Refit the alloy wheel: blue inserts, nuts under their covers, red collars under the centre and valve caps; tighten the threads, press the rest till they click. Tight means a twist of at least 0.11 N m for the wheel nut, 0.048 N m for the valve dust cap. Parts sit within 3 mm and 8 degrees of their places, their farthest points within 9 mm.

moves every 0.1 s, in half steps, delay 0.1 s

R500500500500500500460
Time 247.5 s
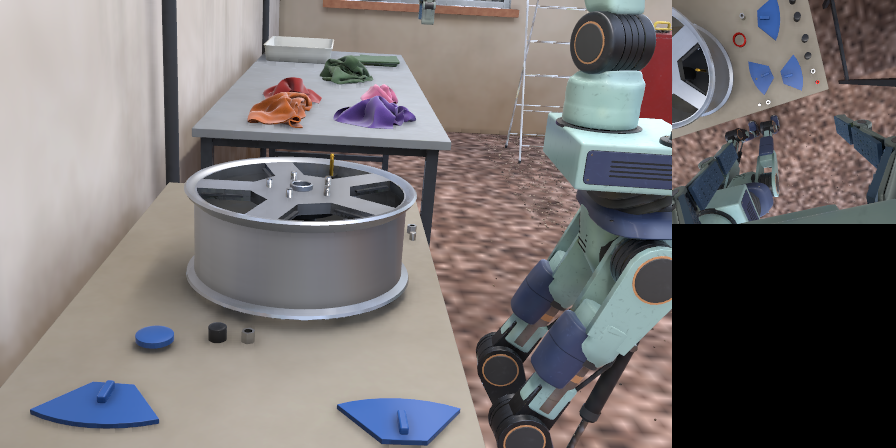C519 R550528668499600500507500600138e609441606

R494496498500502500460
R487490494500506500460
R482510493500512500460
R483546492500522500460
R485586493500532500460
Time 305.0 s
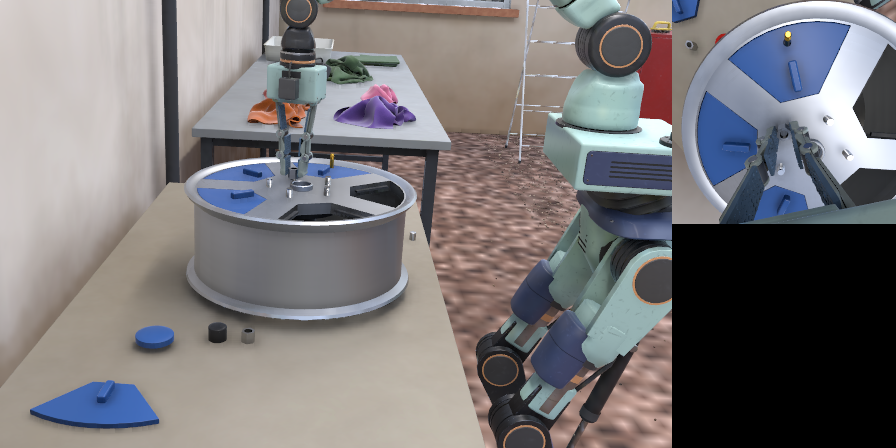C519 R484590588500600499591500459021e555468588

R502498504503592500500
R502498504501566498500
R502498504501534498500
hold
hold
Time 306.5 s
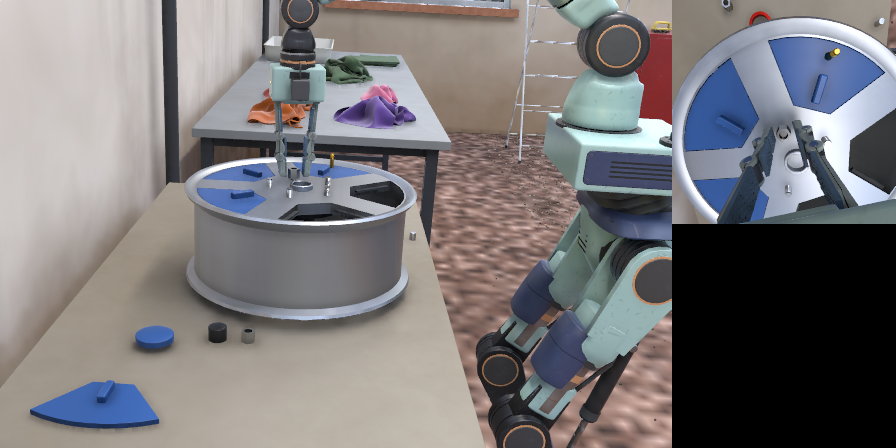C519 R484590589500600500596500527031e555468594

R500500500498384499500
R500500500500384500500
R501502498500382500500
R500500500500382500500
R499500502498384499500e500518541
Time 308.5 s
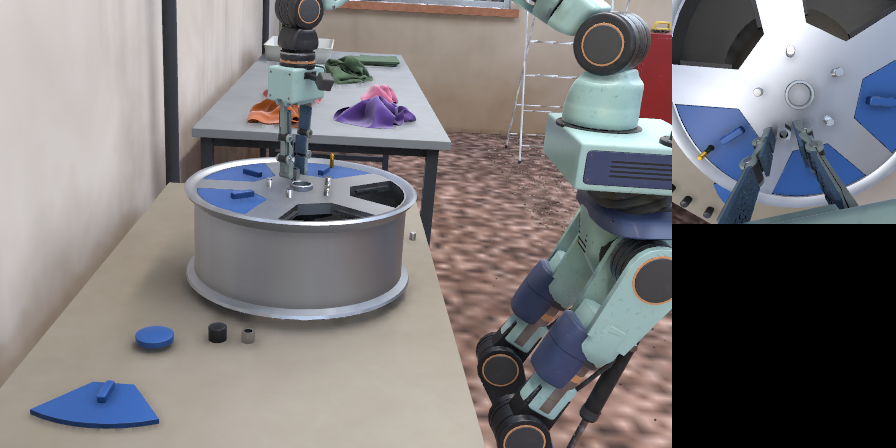C519 R484590589500600500441500419031e555484627

R500500500500552500500
R501500498500582500500
R501500498500604500500
R500500500500614500500
R500500500500616500500e500478472
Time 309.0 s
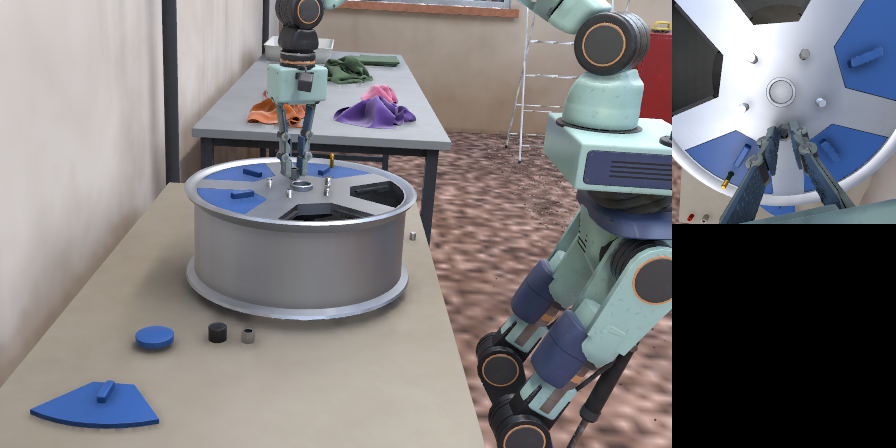C519 R484590589500600500407500464019e555481623

R500500500500618500500
R500500500500616500500
R500500500500616500500
R502500501500616500500
R502500501500616500500e501484467
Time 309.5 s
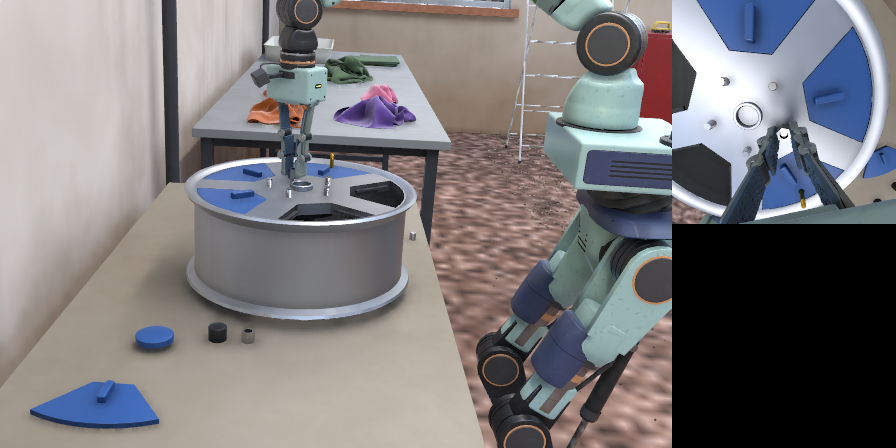C519 R484590589500600499425500566018e555475614

R502500501500616500500
R502500501501614498500
R502500501501616498500
R502500501502616501500e501488467
R502500501503616500500
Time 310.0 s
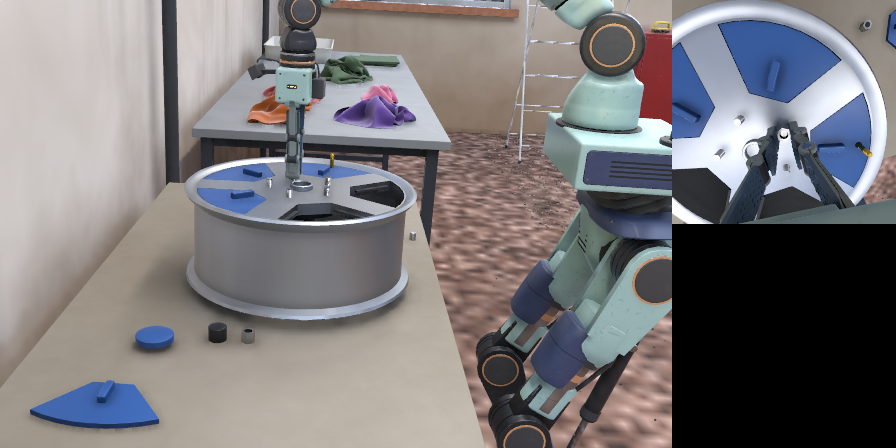C519 R484590589500600499524501597018e555470604

R502500501501616498500
R502500501500618500500
R502500501501616498500
R500500503501616498500
R502498504503616500500e499496466
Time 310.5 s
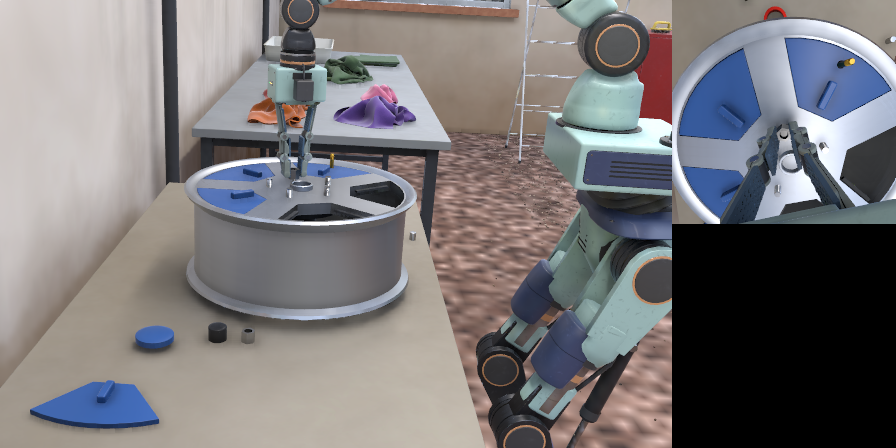C519 R484590589500600499594501533018e555468594

R502498504503616500500
R502498504503616500500
R502498504503610500500
R502498504503590500500
R502498504503566500500
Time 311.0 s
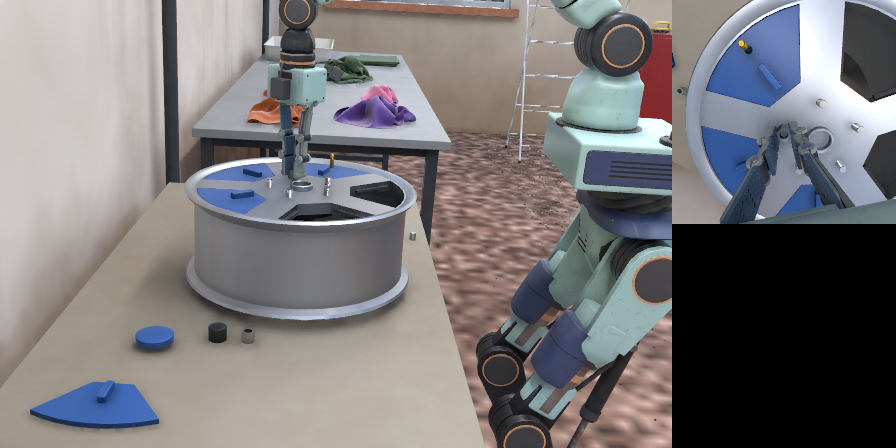C519 R484590588500600499566499425018e555468584

R502498504503534500500
R502498504501510498500
hold
hold
R502498504503476500512
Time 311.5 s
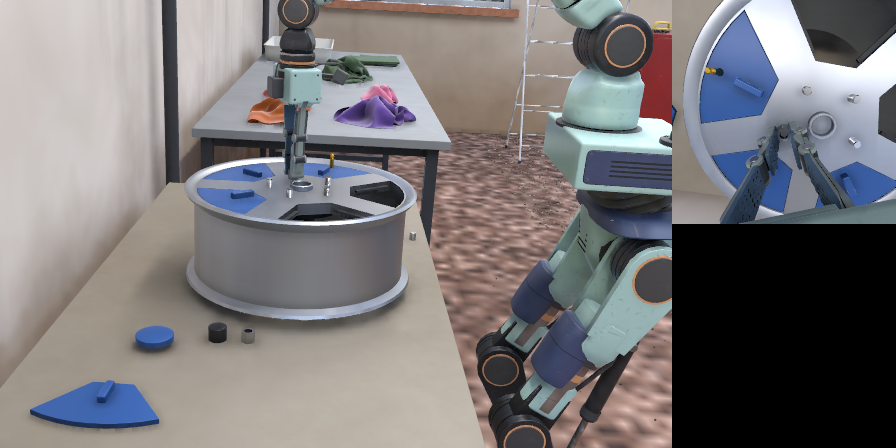C519 R484590588500600499540499408018e554468581

R502498504503448500500
R502498504501418498500e502498532
R501500498498398499500
R498500499498390499500
R500500497500388500500
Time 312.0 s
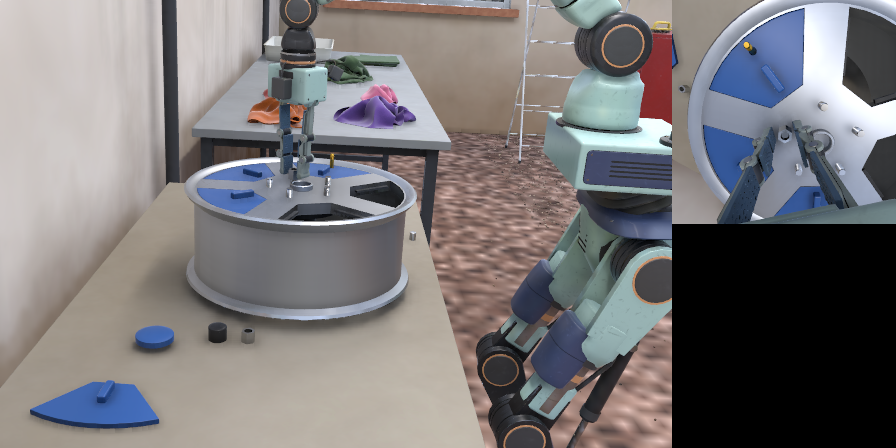C519 R484590589500600500582500442030e555468587

R500502500500390500500
R500500500498388499500
R500500500498390499500
R498500499500388500500e500508541
R501500498500388500500
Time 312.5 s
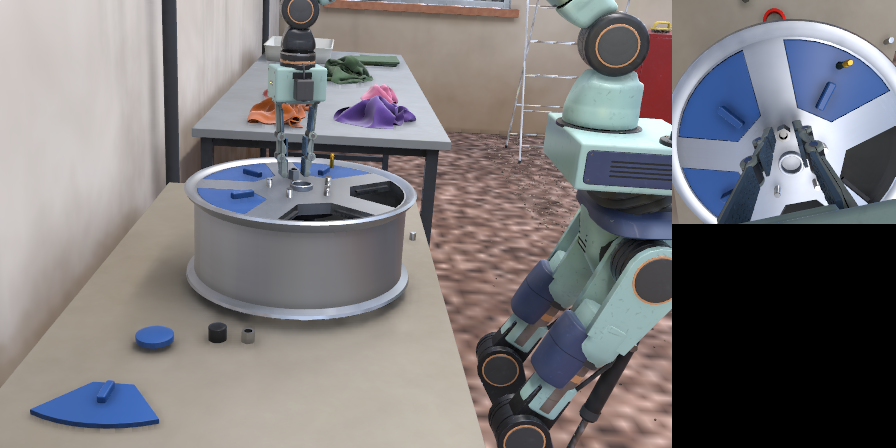C519 R484590589500600500591500542030e555468596

R500502500498388499500
R500502500498388499500
R500500500500390500500
R500500500500390500500
R500500500500390500500
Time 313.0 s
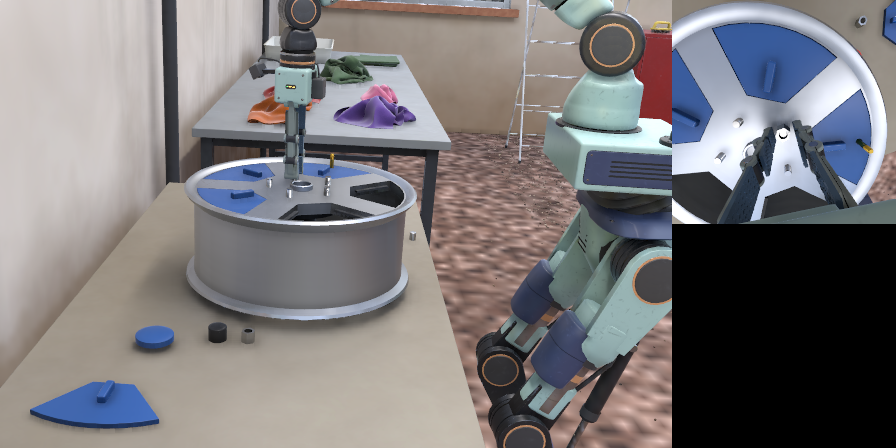C519 R484590589500600500518500598030e555471606

R498500499500390500500e500518538
R501500498500388500500
R500500500500390500500
R500500500500394500500
R500500500500414500500
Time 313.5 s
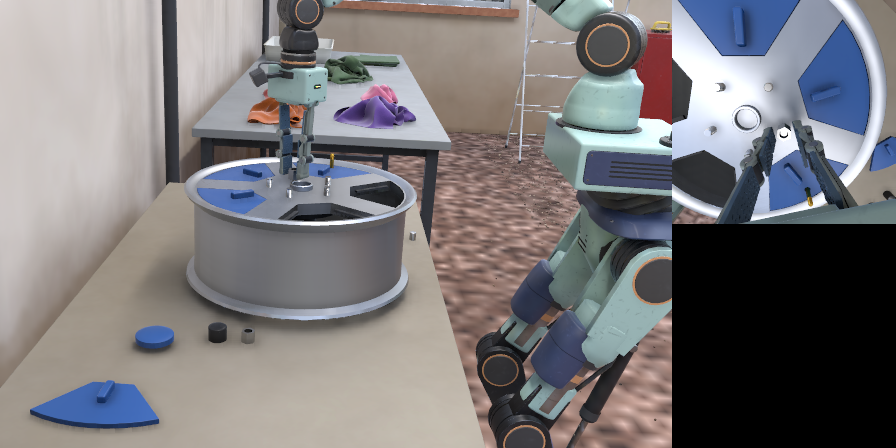C519 R484590589500600500418500557030e555475615

R500500500500436500500
R500500500500466500500
hold
hold
R500500500500526500470
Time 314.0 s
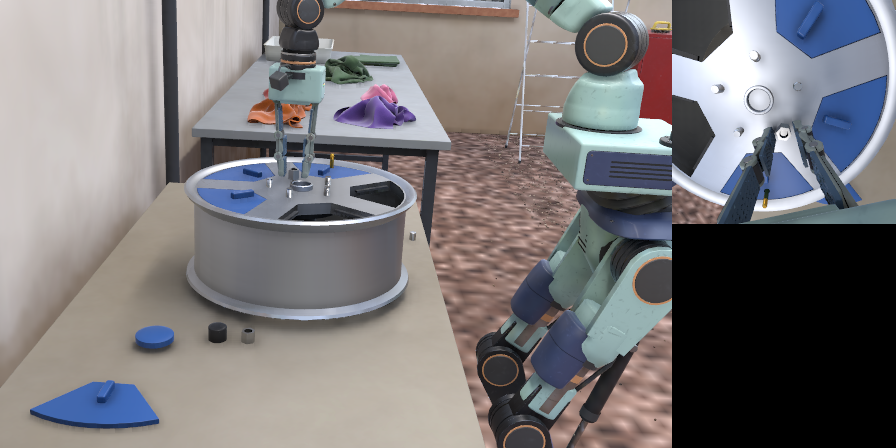C519 R484590589499600500401499511030e555477619

R500500500500556500500e499494489
R501500498500586500500
R500502500498608499500
R500502500500618500500
R500500500500618500500
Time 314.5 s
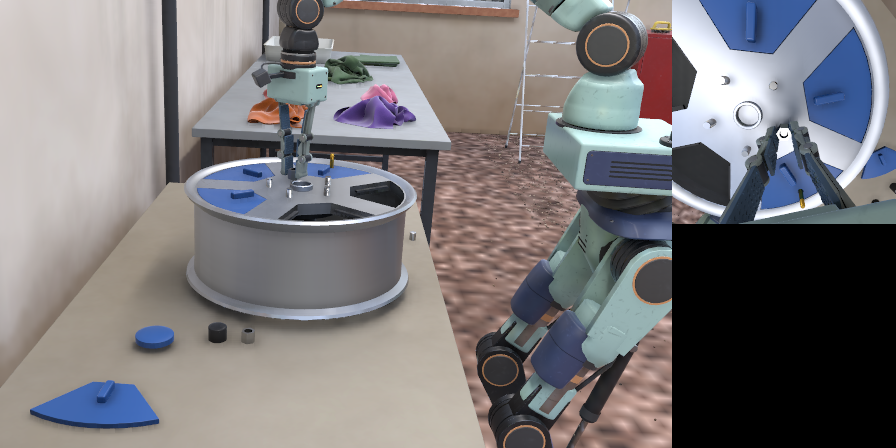C519 R484590589500600500424500565020e555475614

R500500500500618500500e499484466
R502500501501620498500
R502500501501620498500
R502500501502620501500
R502500501502620501500e500490464
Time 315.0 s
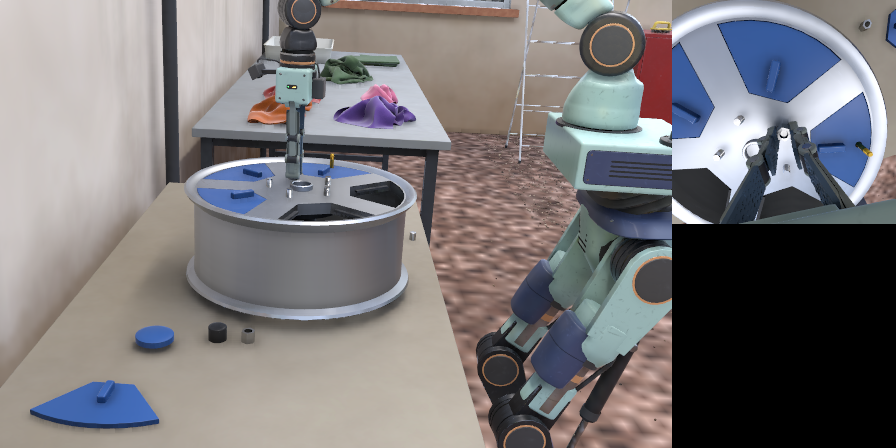C519 R484590589500600499525501597018e555470604

R500500503501618498500
R500500503501618498500
R500500503503620500500
R502500504503618500500
R502500504503620500500
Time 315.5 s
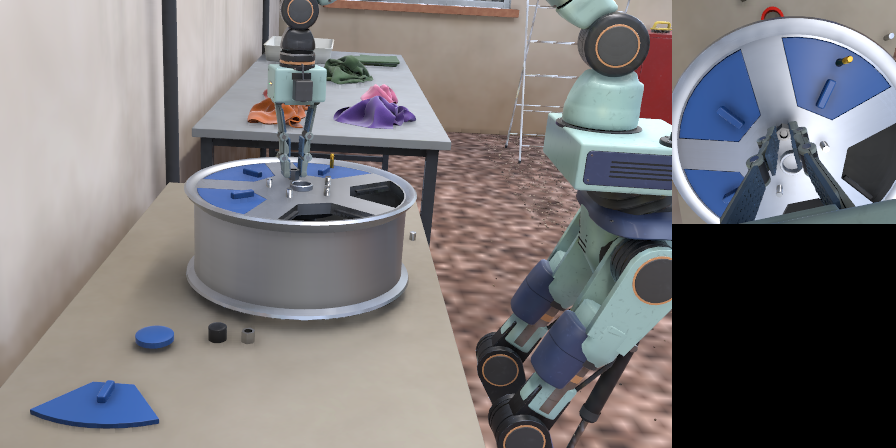C519 R484590589500600499598500519018e555468594

R502500504503622500500e500498464
R502500504503616500500
R502498504503596500500
R502498504503574500500
R502498504501552498500
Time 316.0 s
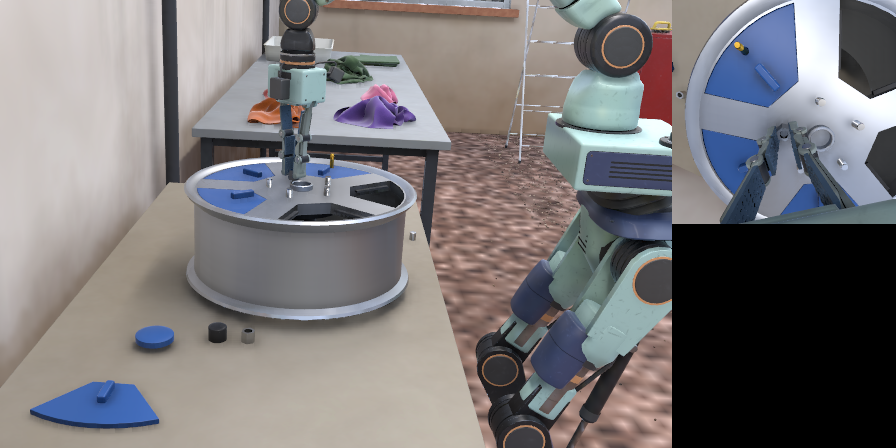C519 R484590588500600499565500424018e555468585

R502498504501538498500
R502498504503520500500
hold
hold
R502498504501524498500
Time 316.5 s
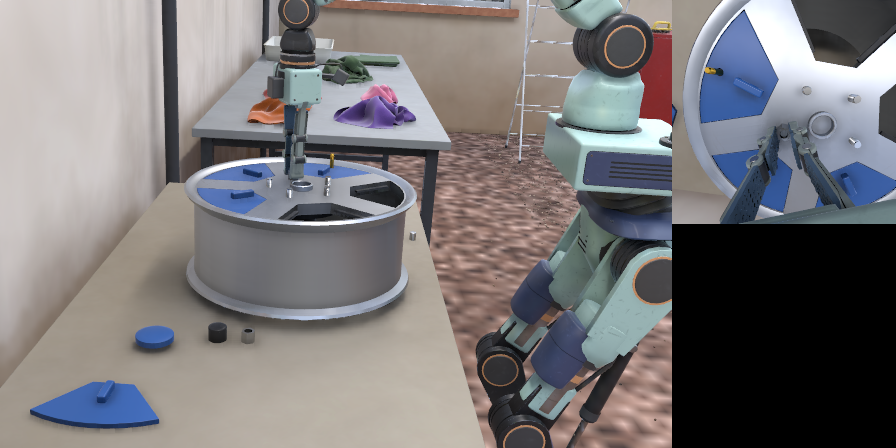C519 R484590588500600499539499408018e555468581

R502498504501550498500
R502498504503558500500e498502468
R503498505503558500500e499506453
R503498505503558500500e498512442
R505500507501556498500e495526419
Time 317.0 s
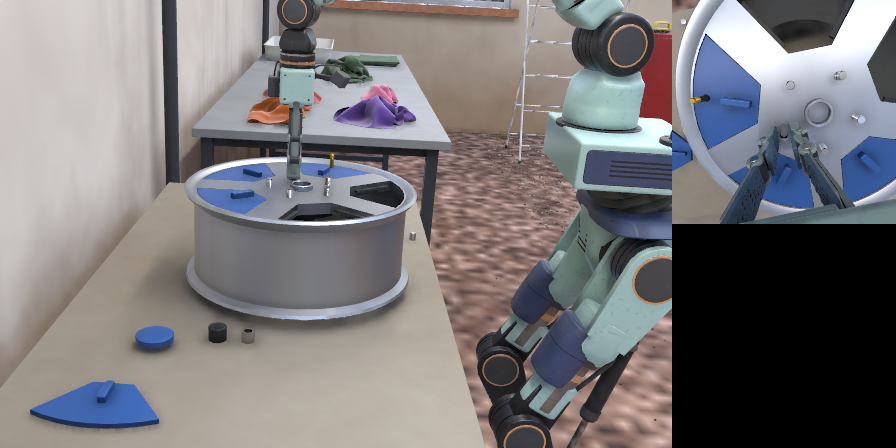C519 R484590588500600499505499400018e554469575

R505500507502554497500e492546394
R507500508504552498500e492568379
R507498508504548498500e491594373
R507498511505540497500e489622379
R504494508506530499500e490630400
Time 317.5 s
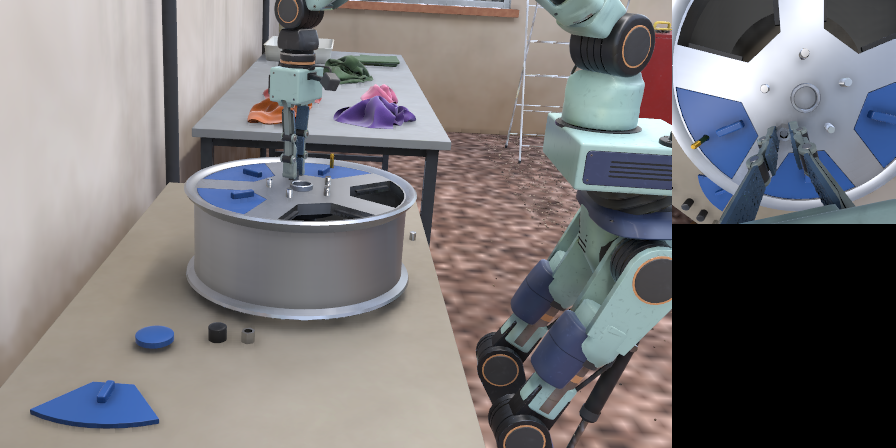C519 R484591588499600498452498412018e552483549

R502494507e495588442
hold
hold
R502494507503476500512
R502494507503450500500
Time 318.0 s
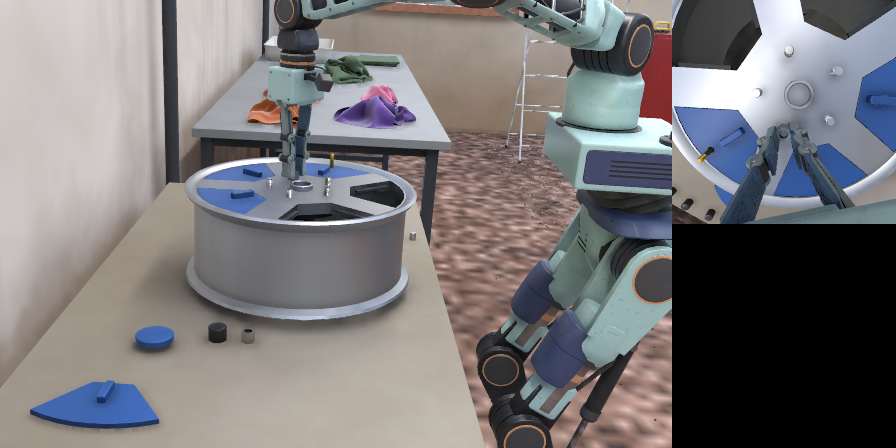C519 R484591588500600498441499420018e551501536

R505498504502432497500e502490504
R503502500502422497500
R500500500501418498500
R502498501498420499500e501482511
R502500501498428499500
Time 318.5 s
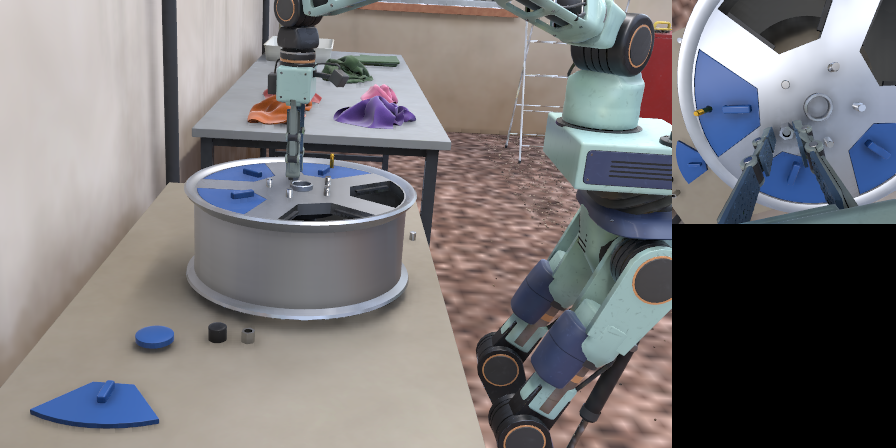C519 R484590589500600500498500400030e552496537

R500500500500442500500
R500498500500466500500
hold
hold
hold
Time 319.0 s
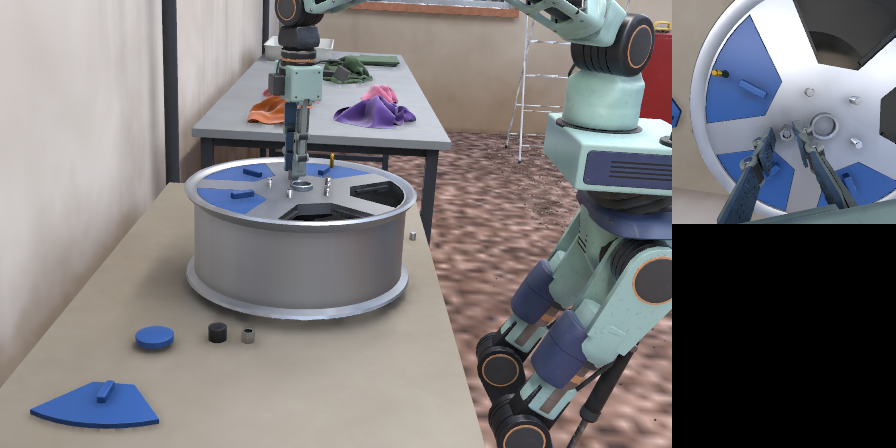C519 R484589589500600500541500409030e552493539

R500500500500526500470
R500500500500556500500e499518489
R498500499502586501500
R499500504502604501500
R499500507502596501500e496526489
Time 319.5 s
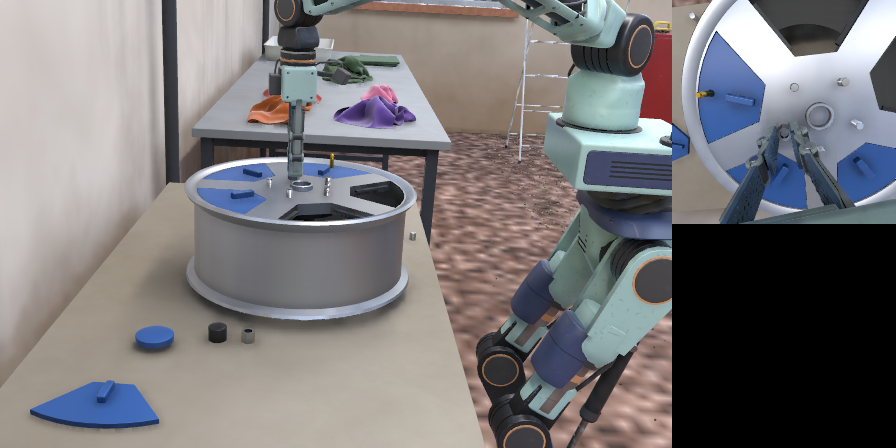C519 R484590588500600499504499400019e552496537

R499500507502578501500
R498498509502554501500
R498498509503538500500
R500498510504522501500
hold
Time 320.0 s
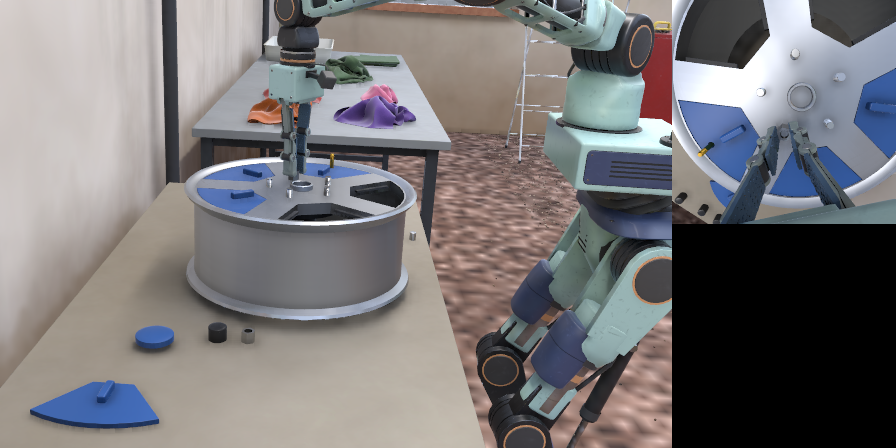C519 R484590588500600499444499417018e551500536

R500498510
hold
R500498510503496500512
R500498510503478500500
R501500508503452500500e500494503
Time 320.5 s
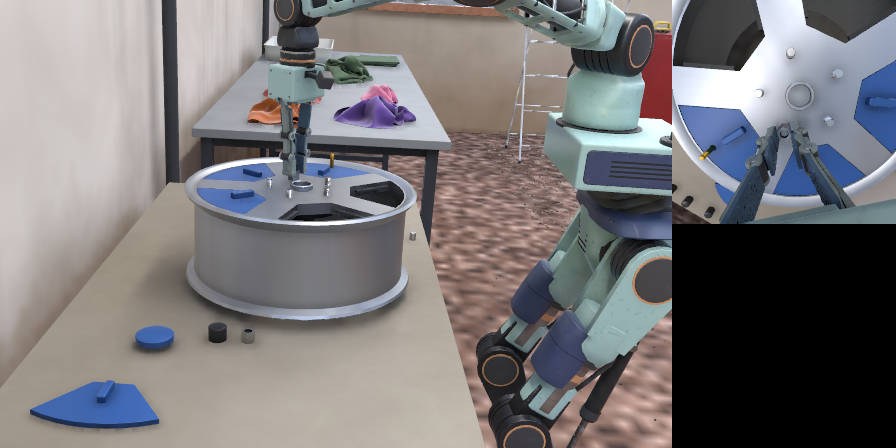C519 R484590588500600499444499417023e551500536

R499500502500422500500
R500502500500402500500e501482508
R502500501500392500500
R502502501501388498500
R499500502500388497500e500480516
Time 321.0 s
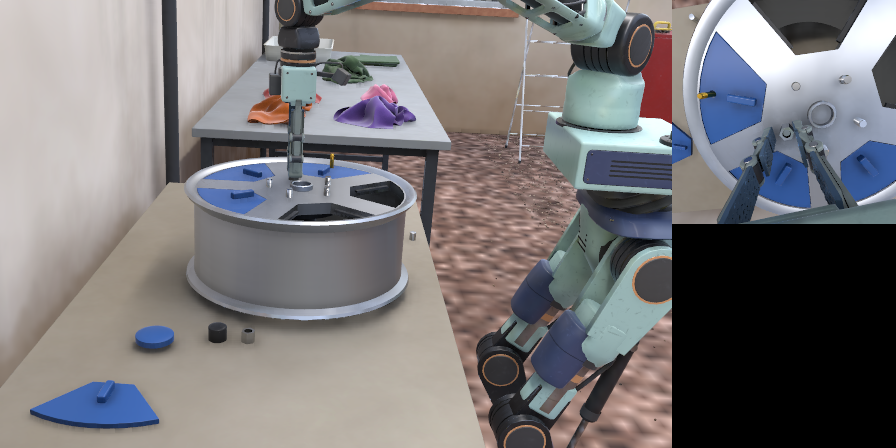C519 R484590589500600500522500402030e552496538

R500500500498388499500
R500500500498388499500
R500500500500392500500e502476517
R500500500500412500500
R501500498501436498500
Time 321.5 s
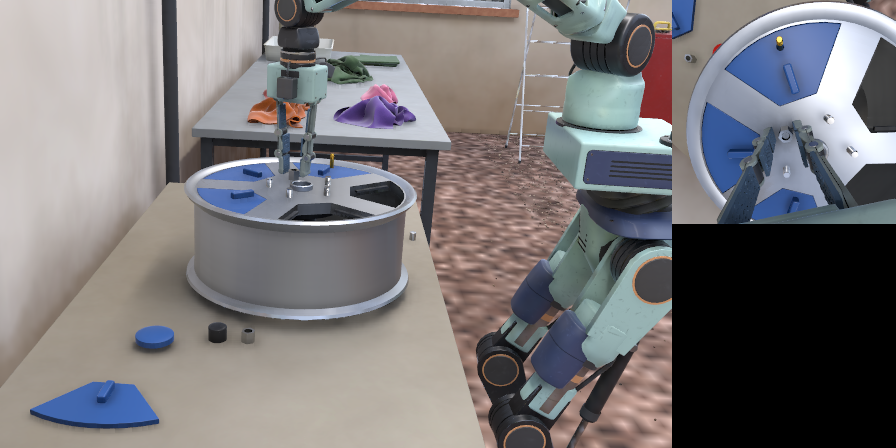C519 R484590589500600500595500468030e552489543

R500500500500466500500
hold
hold
hold
R500500500500524500470
R500500500500550500500
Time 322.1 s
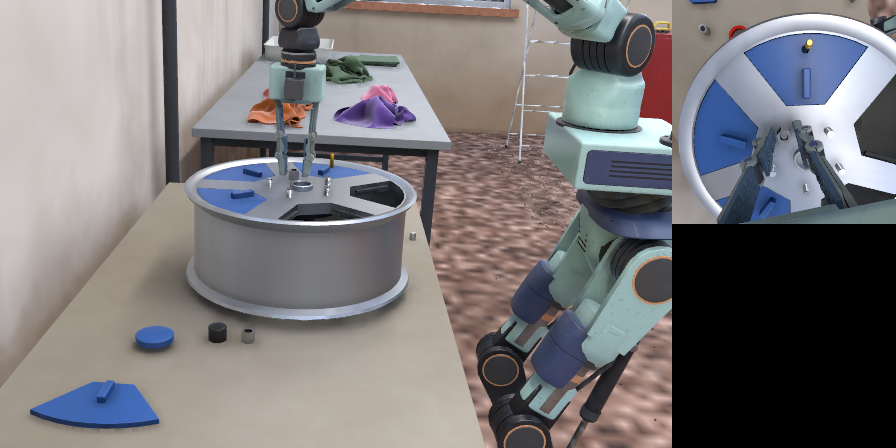C519 R484590589500600500599500489030e552487544

R500500500500574500500e498522483
R500500500500590500500
R500500500502600501500
R500500500502602501500e499526482
R500500500500600503500
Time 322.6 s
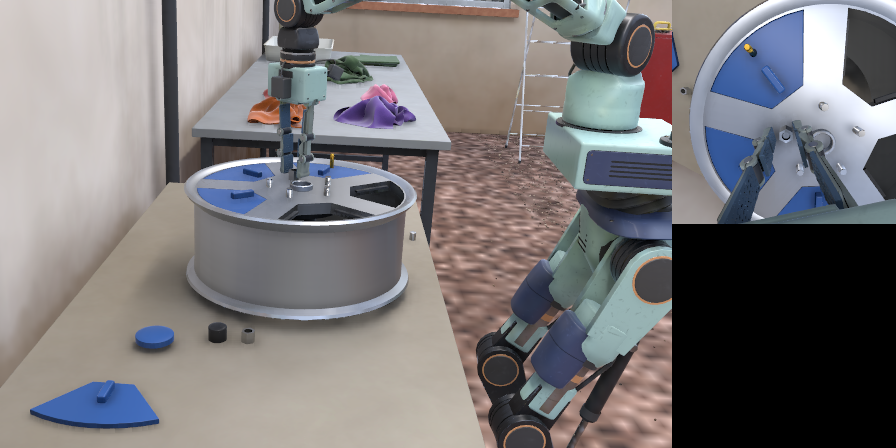C519 R484590589500600500575500434030e552492541

R495498503500602503500
R493498505500600503500e496526486
R493498505503598502500
R494498508503586502500
R493498509503570502500
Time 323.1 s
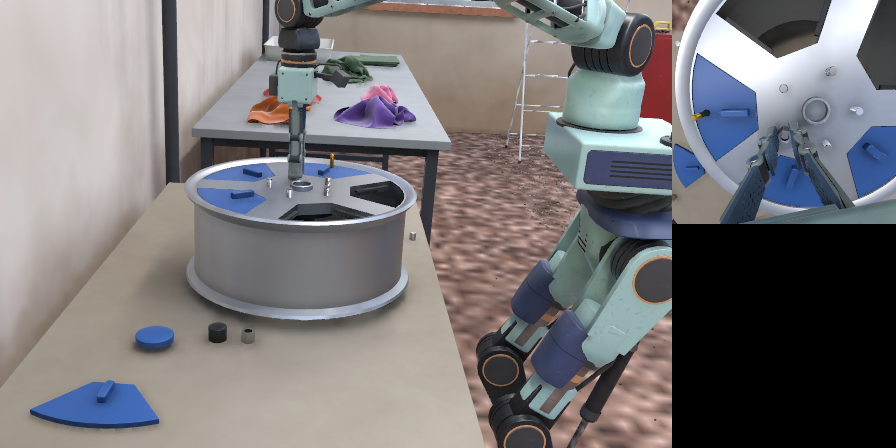C519 R485590588501600499482499402018e551498537

R494498511503554502500
R494498511503538502500
R496498512504520501500e501512493
hold
hold
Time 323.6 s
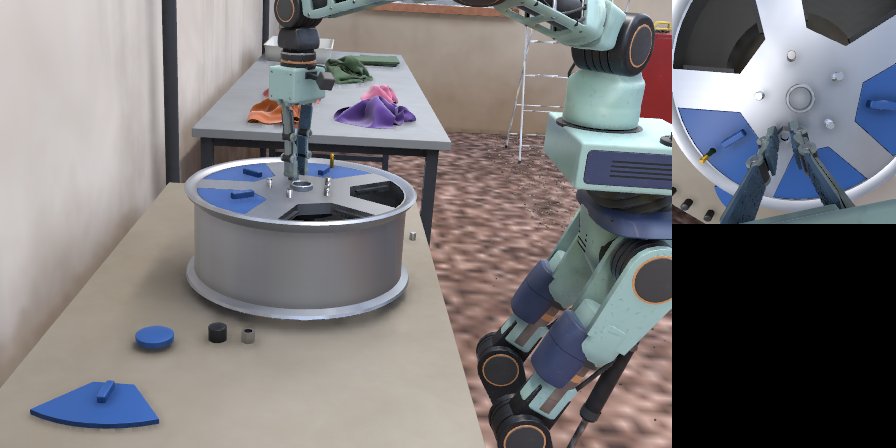C519 R485590587501600498441499419018e551501535

R494498513503474502512
R494498513503444502500
R498500509503412500500e502484507
R502500501503390500500e502484507
R502500501501384498500
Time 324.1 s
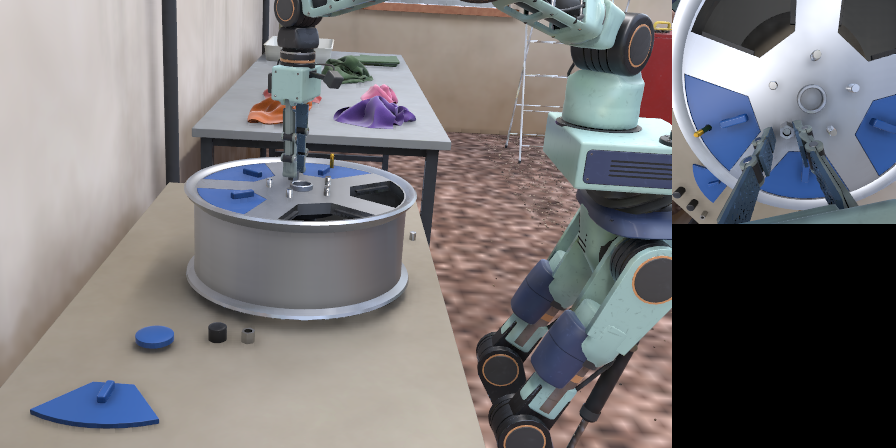C519 R484590589500600499476499403030e551498537

R500500503500380500500
R499500502498380499500e502472517
R500500500500380497500
R500500500498378499500
R500500500498380499500e504472521
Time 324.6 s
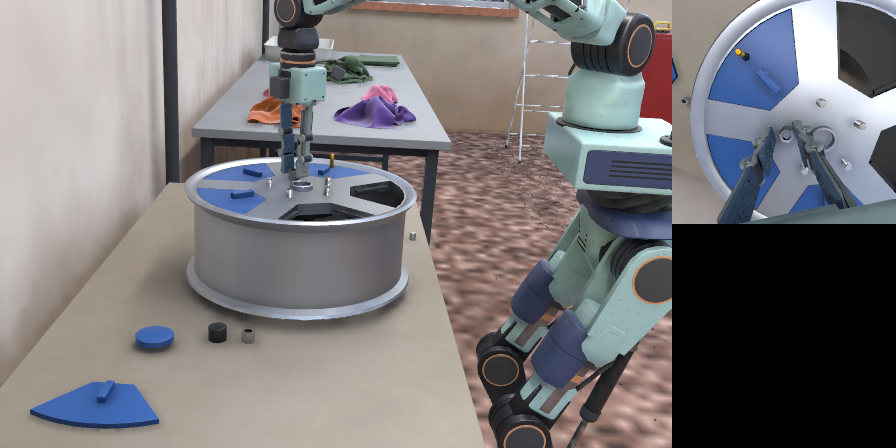C519 R484590589500600500576500435030e552491541

R500500500500382500500
R498500499500382500500
R500500500500380497500e503474525
R502500501500384497500
R501500498498406499500
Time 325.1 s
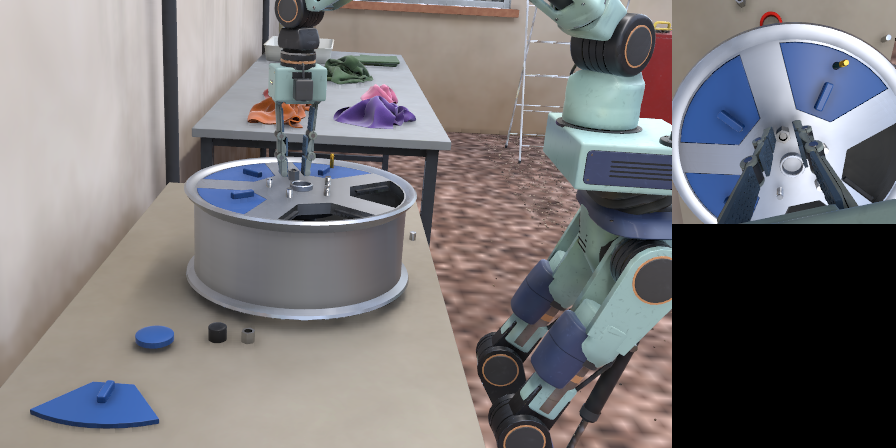C519 R484590589500600500592500540030e552484548

R500500500500434500500e502488514
R500500500500466500500
hold
R500500500500498500500
R500500500
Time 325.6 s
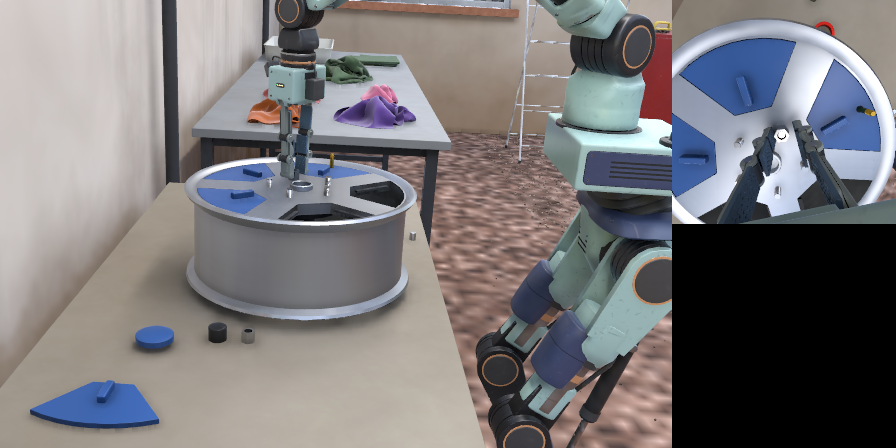C519 R484590589500600500559500581030e553480551

hold
R500500500500506500470
R500500500500524500500
R500500500500548500500
R502498507500578500500
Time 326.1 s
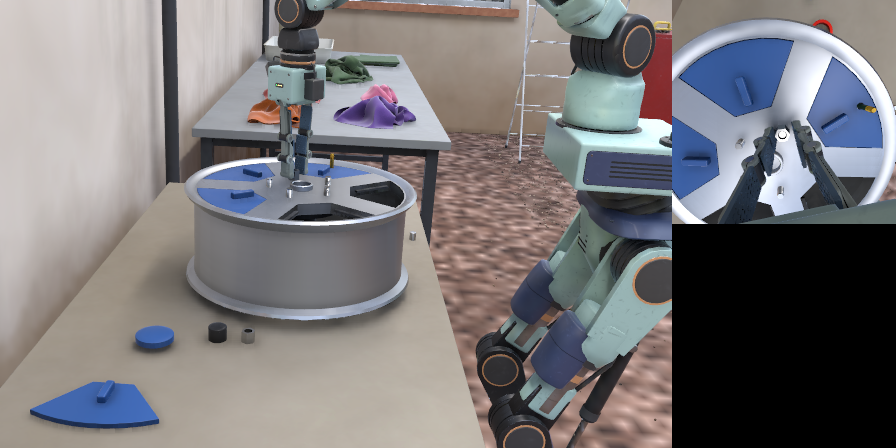C519 R484590588500600500565501576024e553481551

R504498508502602501500e497526472
R502498507503614500500e496532466
R502498507503616500500
R502498507502618501500
R502498507503616500500e500530474
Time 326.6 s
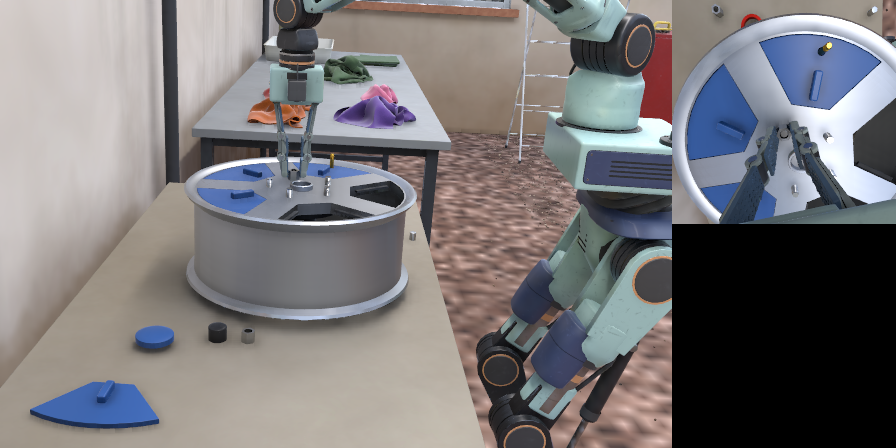C519 R484590588500600499600500497021e552487545

R502498507503616500500
R502496507504616501500
R502496507504616501500e500528477
R501496508503616502500
R501496508503616502500e498530480
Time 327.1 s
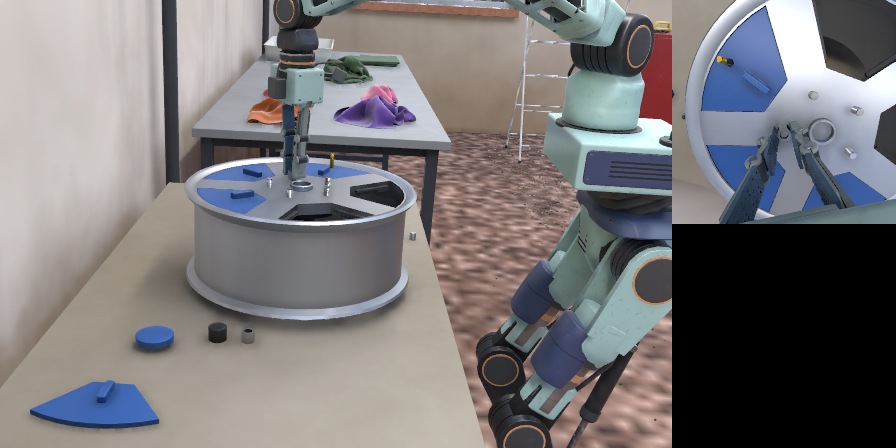C519 R484591588500600499545499411021e552494539

R501496508504614501500
R501496508504596501500
R501496508503576500500e500520490
R501496508503554500500
R501496508503540500500
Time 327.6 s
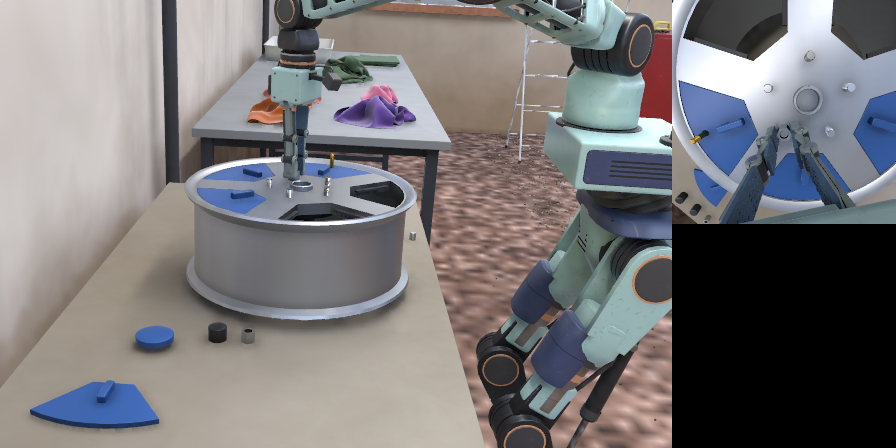C519 R484591588500600498457499410021e551500536

R501496508503522500500
hold
R501496508503504500500
hold
hold
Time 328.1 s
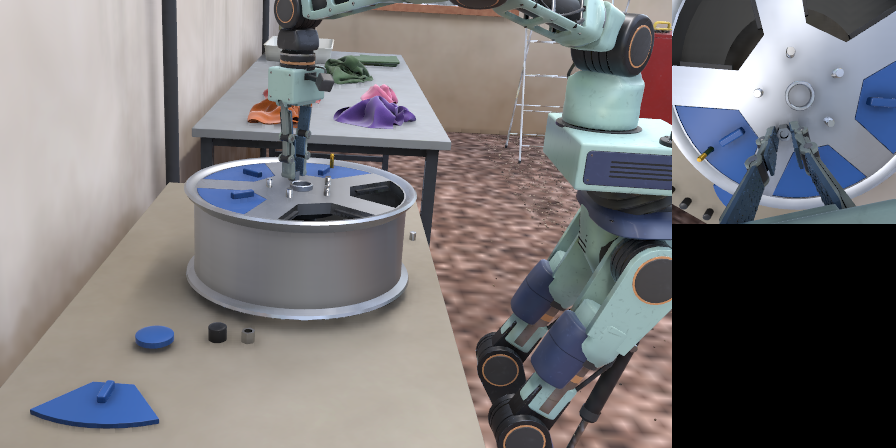C519 R484591588500600498442499419021e551501536

R501498506503478500513
R501498506503452500500
R500500500501430498500e502494501
R498502496501414498500
R498502496501408498500
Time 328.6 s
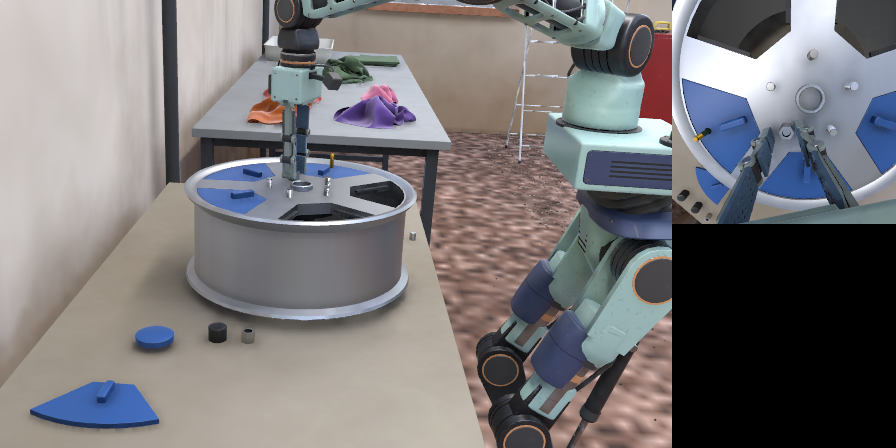C519 R484590589500600499462499407034e551499536

R500500500500406500500
R500500500498406499500e501480511
R500500500500410497500
R500500500501422498500
R500500500500440500500
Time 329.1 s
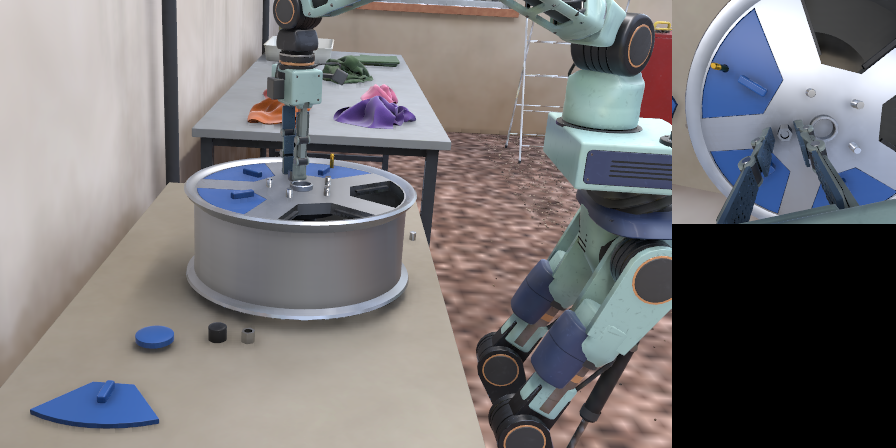C519 R484591588501600500554500416034e552494539

R500500500500466500500e500496503
hold
hold
hold
R501500498500500500466
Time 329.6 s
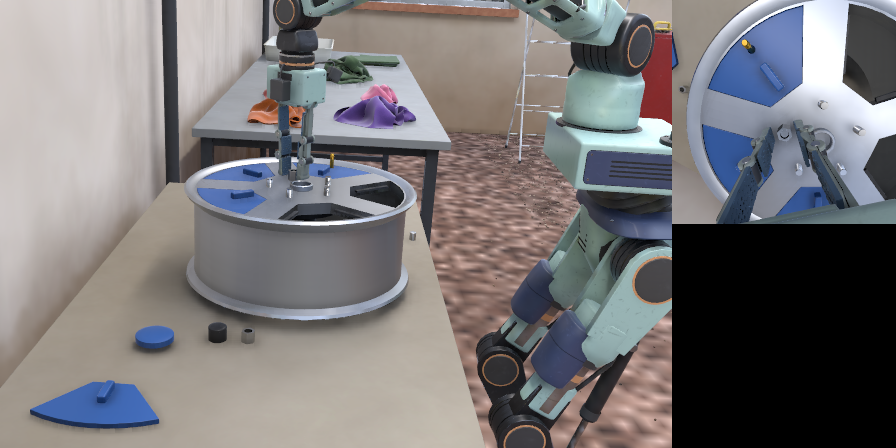C519 R484591588500600500575500434034e552493540

R500502497500502500500
R500502497500506500500
R500500500500512500500
R500500500500518500500
R500500500500520500500
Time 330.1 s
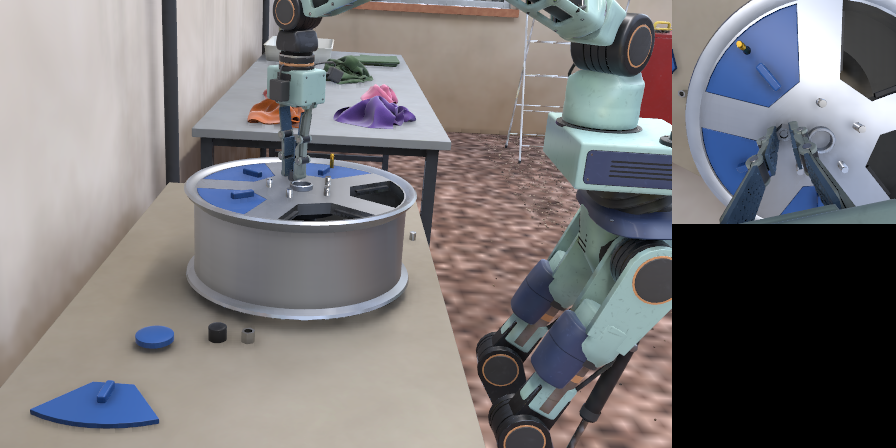C519 R484591588500600500571500430019e552493540

R500500500500514500500
hold
hold
R500500500500516500500
R500500500499532502500
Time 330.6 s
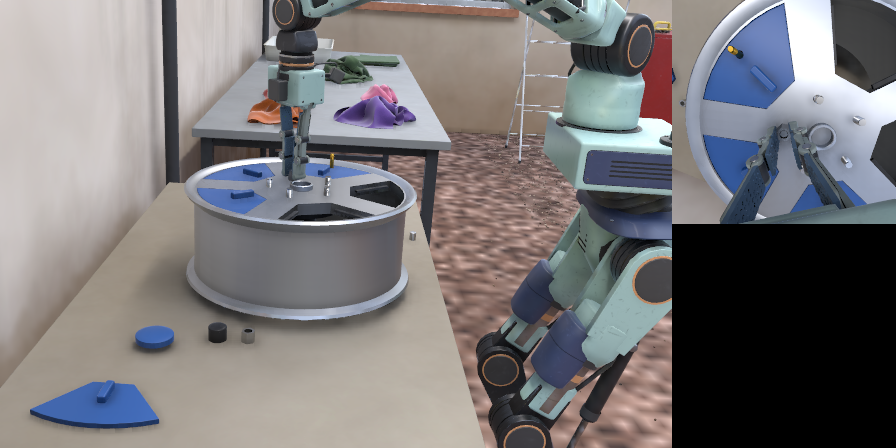C519 R484591588500600500566500424018e552493539

R500500500499542502500
R502500501500540500500
R501500498500526500500e500514490
R501500498502512501500
hold
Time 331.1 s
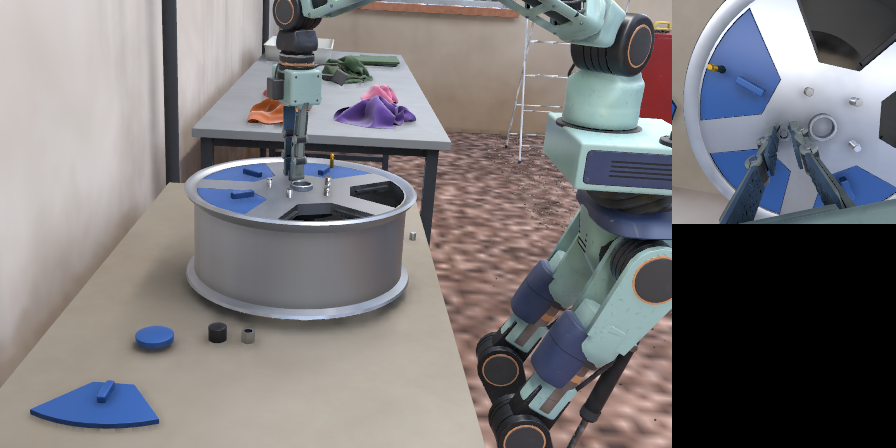C519 R484591588500600500543500410020e552495539

hold
R500500500500502500510
hold
hold
hold
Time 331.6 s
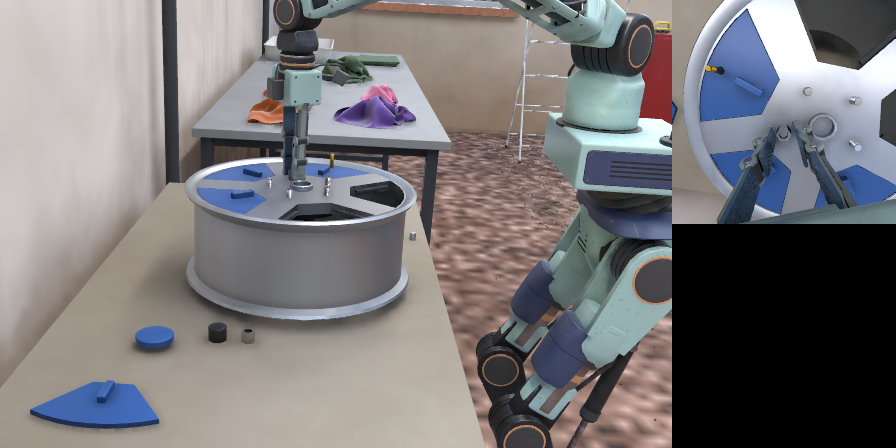C519 R484591588500600500542500409030e552496538

R500486500
R500462500
R504444508500496500500
R511440524500488500500
R522450553498474499500
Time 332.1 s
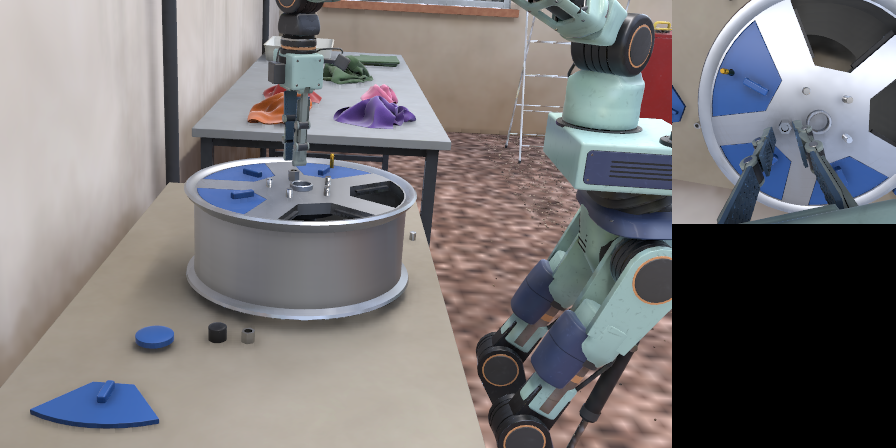C519 R485582589500600500544500410030e553492538

R535472587500458497500
R545494610500448497500e488472554
R549506618498442499500e481478562
R549514618500440500500
R549522615501440498500
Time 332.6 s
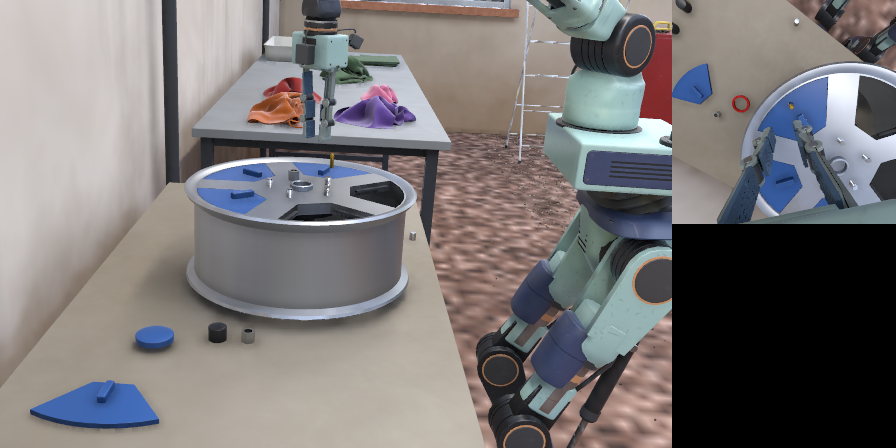C519 R495578615500600499578500438030e551483551

R548526613501442498500
R547528614500442500500e480498583
R549528615500442500500
R547532611501442498500
R544532612501442498500
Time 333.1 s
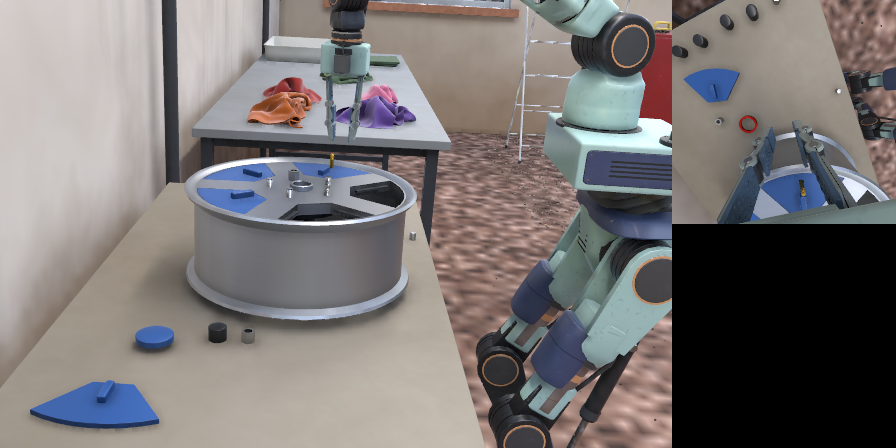C519 R508586647500600500599500488030e546480574

R546534613500442500500e490518597
R545538610500442500500
R545540610500442500500
R545544610500442500500
R545548610500440500500
